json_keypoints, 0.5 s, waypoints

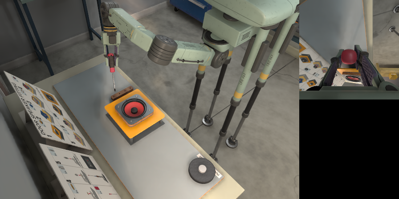R 628 -297 118, 27 30 -91, -94 30 -18, 29. Base. Camera 1056 568 921, -40 -52 -75, -79 61 0
{"arm": {"points": [595.1, -333.8, 227.9, 650.7, -304.8, 122.7, 604.6, -290.0, 113.9]}, "base": [0.0, 0.0, 0.000]}

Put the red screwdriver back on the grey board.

{"arm": {"points": [617.0, -363.2, 181.2, 655.3, -340.1, 67.5, 610.9, -325.9, 65.0]}, "base": [-0.1, -0.1, 0.000]}
